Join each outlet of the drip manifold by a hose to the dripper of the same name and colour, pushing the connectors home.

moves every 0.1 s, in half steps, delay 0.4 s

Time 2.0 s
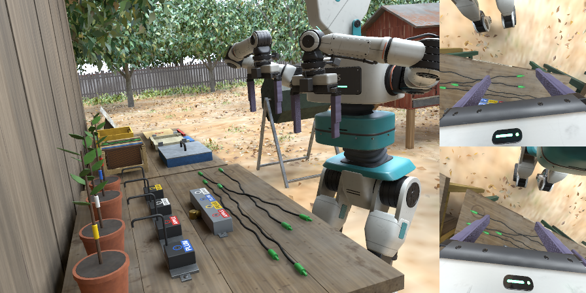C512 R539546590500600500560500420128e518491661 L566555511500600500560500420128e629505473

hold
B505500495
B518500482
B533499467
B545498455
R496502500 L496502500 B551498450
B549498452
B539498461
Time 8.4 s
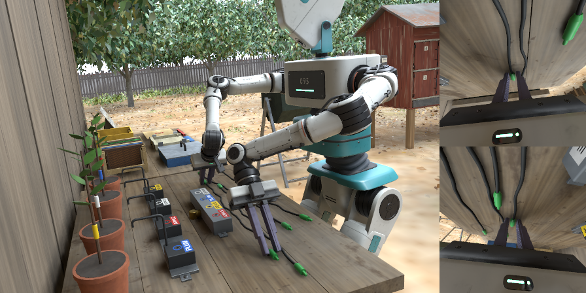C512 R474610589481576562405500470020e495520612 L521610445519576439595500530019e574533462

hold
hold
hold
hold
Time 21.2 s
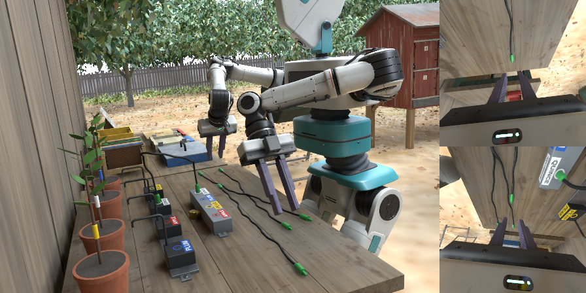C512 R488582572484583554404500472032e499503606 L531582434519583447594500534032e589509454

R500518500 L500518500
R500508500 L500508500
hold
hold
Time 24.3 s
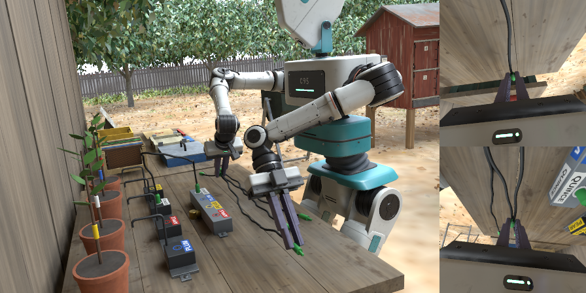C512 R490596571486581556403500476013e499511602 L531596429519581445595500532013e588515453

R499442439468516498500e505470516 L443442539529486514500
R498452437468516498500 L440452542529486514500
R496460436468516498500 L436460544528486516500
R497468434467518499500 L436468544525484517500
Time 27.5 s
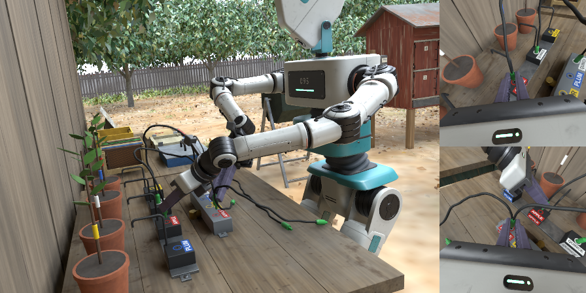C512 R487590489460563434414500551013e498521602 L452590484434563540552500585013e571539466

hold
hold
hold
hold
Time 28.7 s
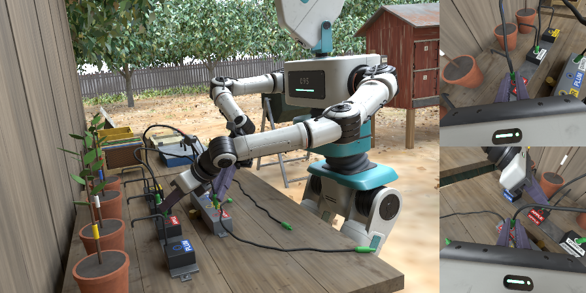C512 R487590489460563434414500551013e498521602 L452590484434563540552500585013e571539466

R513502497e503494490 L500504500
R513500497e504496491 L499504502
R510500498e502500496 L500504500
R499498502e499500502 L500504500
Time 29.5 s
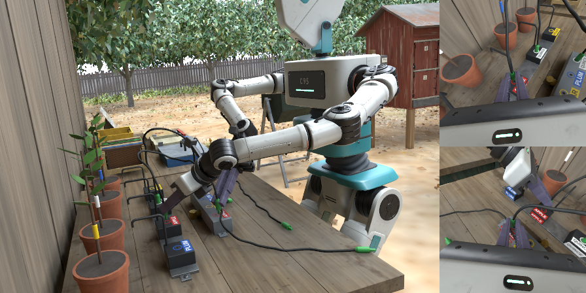C512 R489594488460563434414500551013e499523601 L452592484434563540552500585013e571540467

R498504499 L500506500
R500512500 L500512500
R499516502503500499500 L500518500501500498500
R501520503 L503524499499500497500
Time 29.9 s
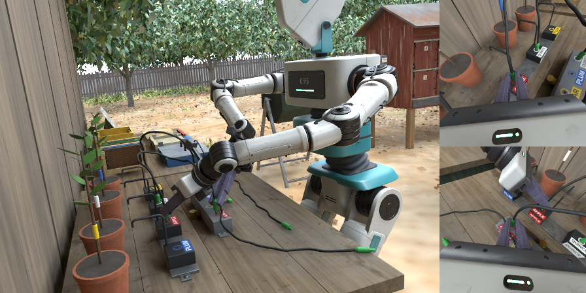C512 R487594489460564434414500551013e499523601 L452593484434563540552500585013e571541467

R500528504504500497500 L505534498498500495500
R500534504506502496500 L505540498497500492500
R501536507 L506542496498502490500
R501532507507500495500 L508542497
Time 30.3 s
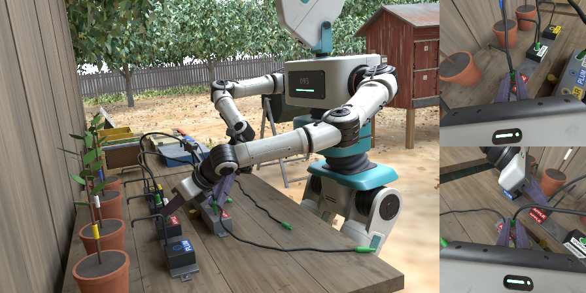C512 R487595488460563434414500551013e499524601 L452595484434563541552500585013e570542468

hold
hold
hold
R504540511510502494500 L508550497495500488500
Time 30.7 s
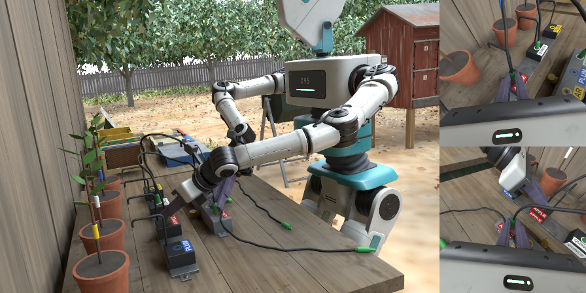C512 R487597488459563434414499552013e499526601 L452596484434563541552499585013e569543469

R505548513512502493500 L511558496495500487500
R505556513 L513564497496502485500
R505560513513500491500 L513570497495502484500
R504560515516500490500e505498489 L513572497495502484500
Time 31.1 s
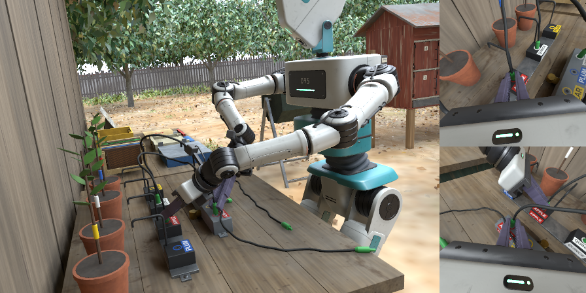C512 R487597488460563433414500551013e499526601 L452596484434563541552499585013e569543469

R505562516 L515568496
L516568495
R505562516 L516568495495502482500
hold
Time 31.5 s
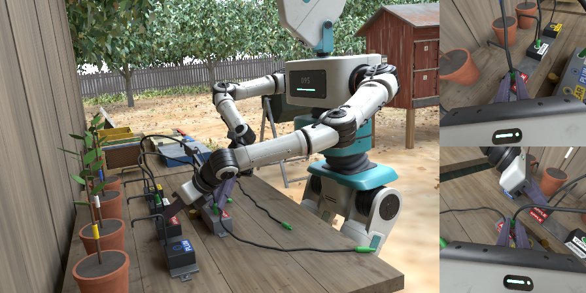C512 R487597488460563433414500551013e499527601 L452598484434563541552499585013e568543470

L516568495
hold
hold
R503546513511502492500 L511548496495502488500
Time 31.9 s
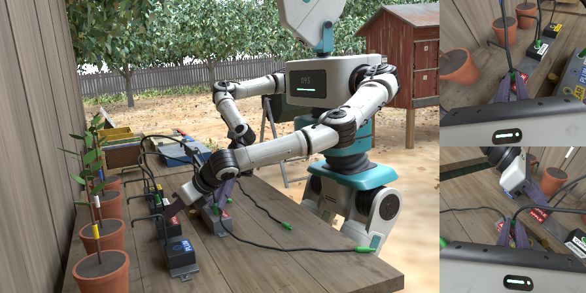C512 R487597489460563433414499551013e499526601 L452598484434563541552499585013e568544470

R503532508508502493500 L506530496496502494500
R503528508 L504516497497502496500
R503528508507500495500 L501506498498500499500
R505534509509500495500 L499504497
R505542512512500495500
R505548512 L497506496
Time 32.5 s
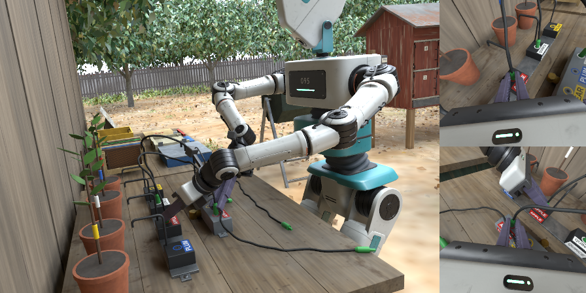C512 R487597489460563433414500551013e499526601 L452598484434563541552499585013e569544469

R506552514512502493500
R506554514
R505556512
R505556512513500491500
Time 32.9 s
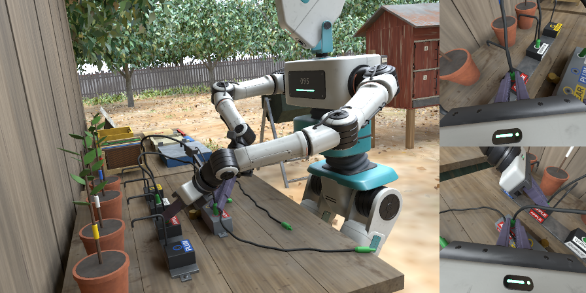C512 R487597489460563434414500551013e499526601 L452598484434563541552500585013e570544469

R505554512
hold
hold
R505536509507502495500 L499506497
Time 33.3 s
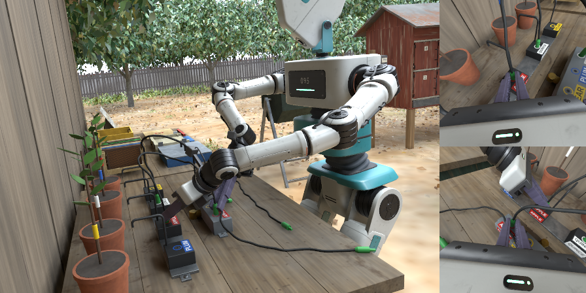C512 R487598489460564434414499552013e499527601 L452598484434563541552500585013e569543469

R503522508504502497500e501502498 L501504498
R500512504501500498500e499496502 L501502498
R499502502500500500500 L501500498
R500496500497500501500 L500494500500500500500
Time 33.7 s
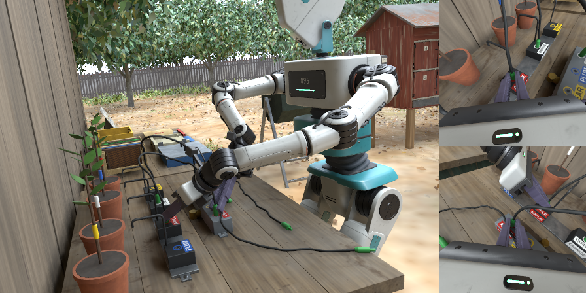C512 R487598488461564434414499551013e499526600 L452598484434563541552500585013e569543469

R498492499 L498490499499500502500
L498488499
R498490499
hold
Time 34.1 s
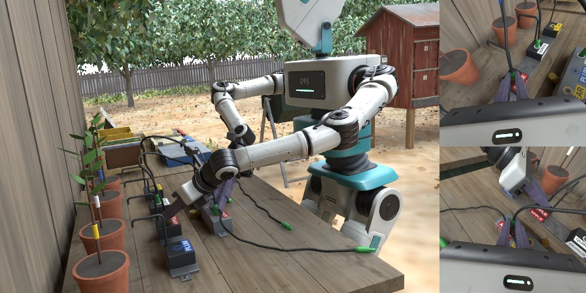C512 R487598488461564434414500551013e499526601 L452598484434563541552500585013e570543468

hold
R502498501500500500500 L502498501500500500500
hold
hold
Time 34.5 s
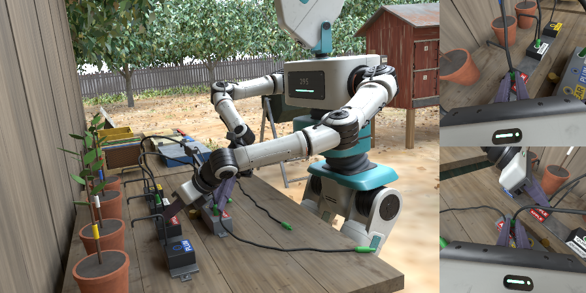C512 R487598488461564434414500551013e499526601 L452598484434564541552500585013e570543468

hold
R502498501500500500500
hold
hold
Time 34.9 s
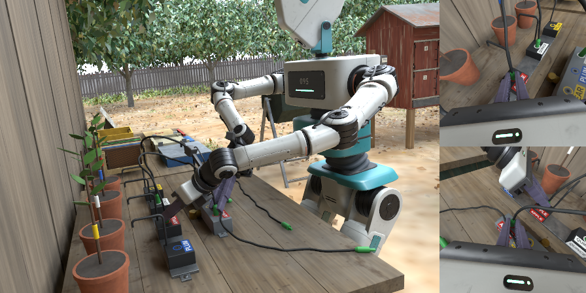C512 R487598488461565434414501551013e499525601 L452598484435564541552500585013e570543468

hold
R502498501500500500510 L502498501500500500513
R502498501500500500508
hold
R501502503
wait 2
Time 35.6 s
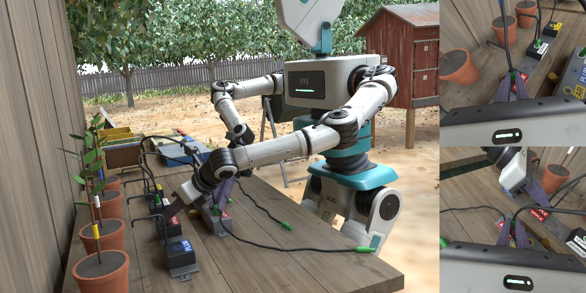C512 R487598488461565434414501551013e499525601 L452598484435564540552500585013e570543468

R501498503499500502500 L504500497
R506482514496500503500 L513482491
R516468526 L526462484497498496500
R521462535503500499500 L540450477489496486500
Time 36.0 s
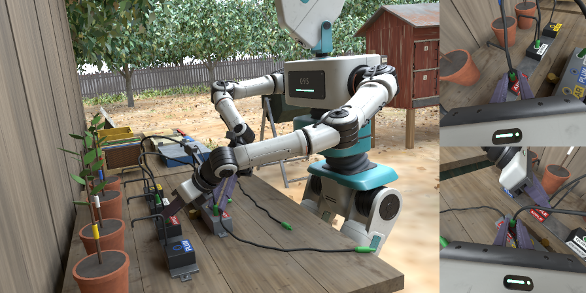C512 R487598489461565434414501551021e499525601 L452597484434564541552500585026e570543468

R523466540509498495500 L550448475484494474500
R519470538515494492500e497438521 L555450474482492469500
R516474535519492489511e502438510 L561454472483492467506
R515480532521492488500 L568458471483492467500
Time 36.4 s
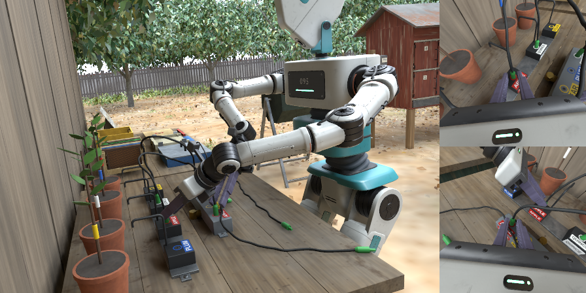C512 R489594491460563433414500551021e498524604 L455593482435565539552500586026e573540464

R514484531523492489500 L570460472485492468500
R511488532523494489500 L576466473485492466500
R509488531523494489500 L581468471485492466500
R509492531523492489500 L586470471485492466500
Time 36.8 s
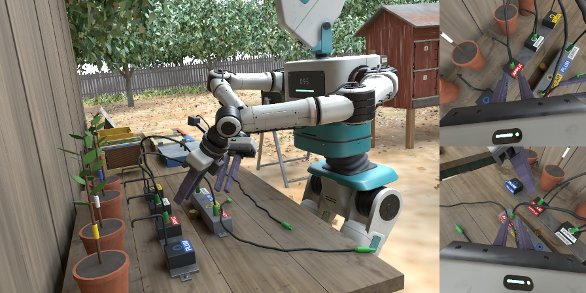C512 R493587500466571439412500548021e496512609 L467582476448581527547501588026e577525459

R509494531523492489500 L589474468485492466500
R507498530523492489500 L595480469488494465500
R507500530523492489500 L600486469488494465500
R507504532523492489500 L603490466488492465500
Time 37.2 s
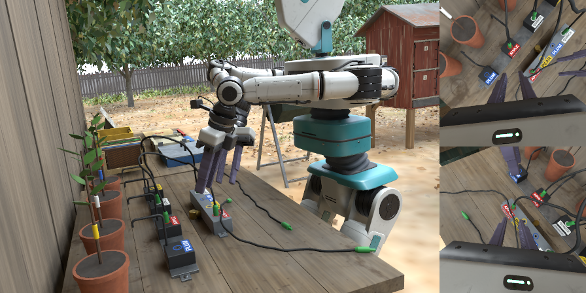C512 R495584507475583450410499543032e498504610 L484574470468594513541501591032e580514458

R507506532525492490500 L608494466489492463500
R505508531524492492500 L610500467491494464500
R504510529524492492500 L609506464490494466500
R504512529524492492500 L608512466492492467500e532494489
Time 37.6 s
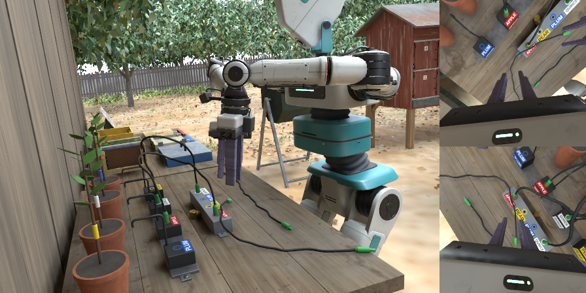C512 R497583514485592464407500538032e498503610 L504569463492600502535501594032e584508456

R504514529523492494500 L607518468492492467500e536488491
R502516528521494494500 L605524467493494470500e534492490
R498518526521494494500 L602530470493494470500
R497522525521494494500 L597540470493494470500
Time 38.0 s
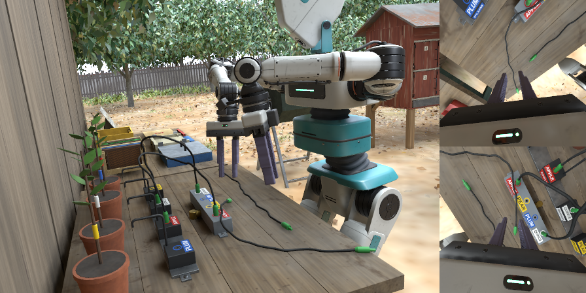C512 R498585520494598481405500532032e499504607 L528569455517598494530501595032e591506454

R498524523521494494500 L590552471494494471500
R497526519521494494500 L581564475495494473500
R495528515520494496500 L569570478494494475500
R495528511514494498500 L547568485496494480500
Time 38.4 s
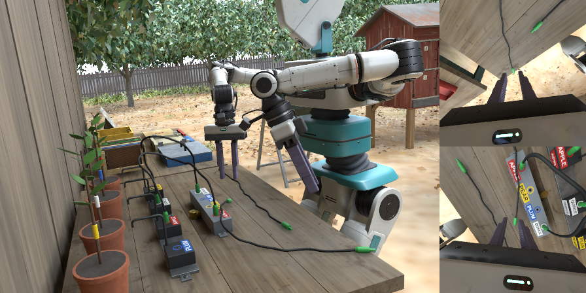C512 R499588527499600497404500526032e500506602 L551574448539591490525500597032e599505451

R495522506510496498500 L526560493498496486500
R496516503 L513548497
R496512500 L505534498
R498508499 L501518498
